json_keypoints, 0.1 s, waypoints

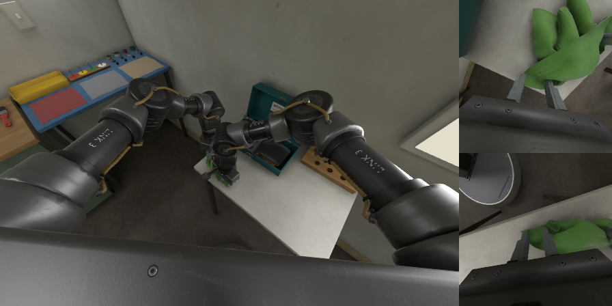R 441 51 15, 1 2 -100, 65 76 3, 26. L 579 134 17, -13 3 -99, -96 26 14, 39. Base. Head 5 55. Camera 120 6 692, 57 5 -82, 9 -100 0
{"right": {"points": [440.0, 47.7, 135.0, 426.5, 33.3, 14.5, 456.4, 68.0, 15.7]}, "left": {"points": [594.7, 131.1, 135.8, 550.4, 142.0, 21.0, 606.9, 126.5, 12.9]}, "base": [0.0, 0.0, 0.000], "head": [0.086, 0.959]}

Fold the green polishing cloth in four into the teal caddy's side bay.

{"right": {"points": [441.2, 48.7, 131.3, 427.5, 34.1, 11.1, 454.8, 65.8, 11.4]}, "left": {"points": [589.1, 133.8, 132.1, 544.3, 144.2, 16.8, 604.7, 127.6, 9.1]}, "base": [0.0, 0.0, 0.001], "head": [0.102, 0.959]}
